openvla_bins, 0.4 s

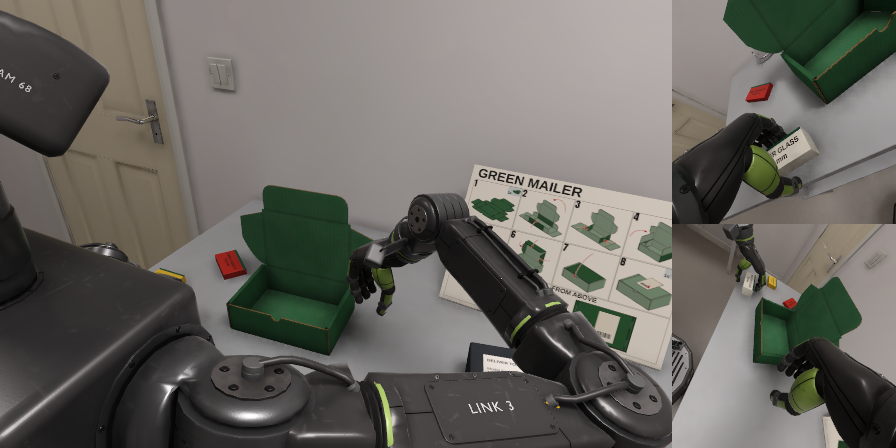R 58 129 788, 1 87 49, -66 -36 66, 30, tips 15 24 125, 21 69 126, 4 69 125, -13 70 122, -28 72 110. L -330 199 956, 0 87 50, -41 45 -79, 61, tips 15 -9 124, 21 -85 125, 4 -85 126, -12 -86 122, -27 -88 109. Base. Camera 1488, -1 -87 -50

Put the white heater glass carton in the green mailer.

128 128 128 128 128 128 79 128 128 128 128 128 128 128 128 128 128 128 128 128 128 128 128 128 128 128 128 128 132 128 123 128 128 132 128 128 132 128 128 132 128 128 133 128 128 128 128
